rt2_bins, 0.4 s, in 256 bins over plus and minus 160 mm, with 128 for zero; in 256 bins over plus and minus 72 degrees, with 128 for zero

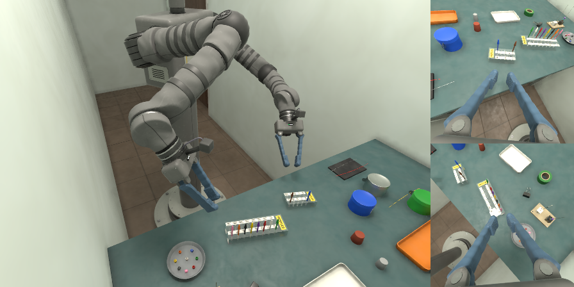R 485 -535 166, 52 14 -84, 35 -93 6, 22. L 614 -174 76, 38 -68 -63, -87 -49 0, 22. Camera 690 -881 644, -39 70 -59, 87 49 0

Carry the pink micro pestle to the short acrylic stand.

0 144 137 98 128 140 140 210 128 128 128 128 128 127 210
